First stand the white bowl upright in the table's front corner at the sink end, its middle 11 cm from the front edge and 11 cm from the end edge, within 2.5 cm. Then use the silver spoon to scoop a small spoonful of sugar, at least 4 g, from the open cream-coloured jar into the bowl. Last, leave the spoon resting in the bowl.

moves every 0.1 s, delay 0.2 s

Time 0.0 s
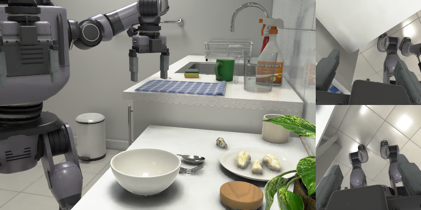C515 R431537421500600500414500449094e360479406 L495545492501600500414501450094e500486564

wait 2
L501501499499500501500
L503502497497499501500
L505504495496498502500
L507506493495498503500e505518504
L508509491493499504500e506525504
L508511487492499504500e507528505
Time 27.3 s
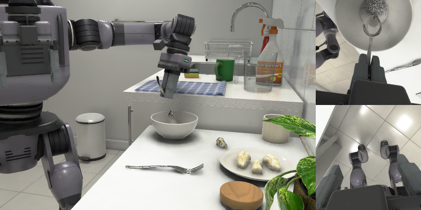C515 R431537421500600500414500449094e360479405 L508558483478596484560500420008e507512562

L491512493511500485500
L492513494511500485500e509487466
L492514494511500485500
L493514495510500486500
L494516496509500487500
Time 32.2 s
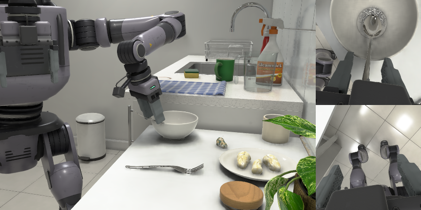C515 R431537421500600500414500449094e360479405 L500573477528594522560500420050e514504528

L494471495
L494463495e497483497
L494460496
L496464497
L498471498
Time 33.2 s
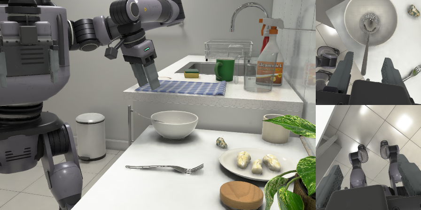C515 R431537421500600500414500449094e360479405 L495548474528594521560500420050e512493526

hold
hold
hold
hold
hold
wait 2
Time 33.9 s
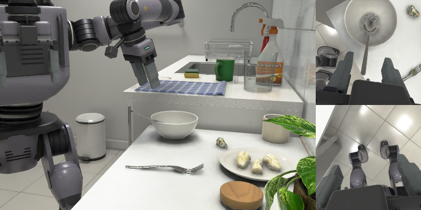C515 R431537421500600500414500449094e360479405 L496547474527594521560501420050e512493526

hold
hold
hold
hold
hold
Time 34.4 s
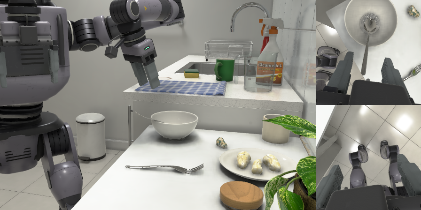C515 R431537421500600500414500449094e360479405 L496547474527594521560501420050e512493526

hold
hold
hold
hold
hold
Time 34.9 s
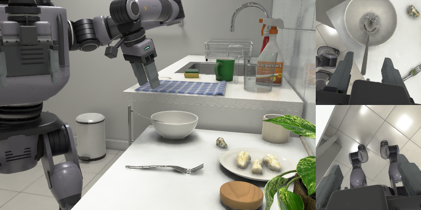C515 R431537421500600500414500449094e360479405 L496547474527594521560501420050e512493526

done
